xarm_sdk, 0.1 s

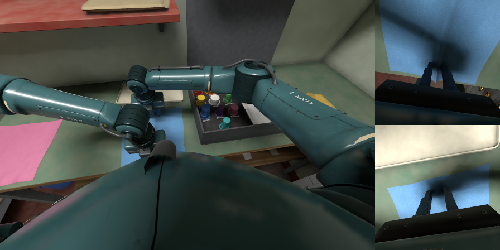R 487 80 15, 21 -1 -98, -1 -100 0, 30. L 308 81 14, 7 0 -100, -2 -100 0, 23. Base. Head -8 55. Camera 100 -10 461, 57 -8 -82, -14 -99 0
right.set_servo_cartesian([487.0, 79.9, 14.8, 179.8, -11.9, -0.7])
right.set_gripper_position(229)
left.set_servo_cartesian([308.2, 81.1, 13.8, 179.8, -4.2, -1.1])
left.set_gripper_position(181)
base.move(0.0, 0.0, 0.0)
head.move(-8.1, 54.9)

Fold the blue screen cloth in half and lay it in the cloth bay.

right.set_servo_cartesian([487.1, 79.0, 10.8, 179.6, -11.8, -0.7])
right.set_gripper_position(226)
left.set_servo_cartesian([308.2, 81.0, 10.7, 179.9, -4.1, -1.1])
left.set_gripper_position(247)
base.move(0.0, -0.2, 0.0)
head.move(-8.2, 54.8)
